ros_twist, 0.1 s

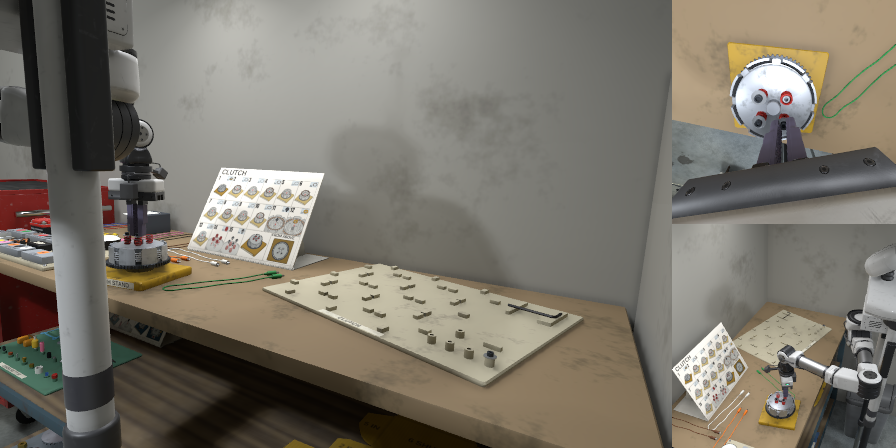R 520 244 122, 0 0 -100, 38 -93 0, 9. Base. Camera -174 -592 299, 90 42 -14, 43 -90 4

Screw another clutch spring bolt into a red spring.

twist: {linear: {x: 0.002, y: 0.006, z: 0.000}, angular: {x: -0.03, y: -0.01, z: -1.75}}
gripper: {position: 0.000}
cmd_vel: {linear: {x: 0.000, y: 0.000}, angular: {z: 0.00}}
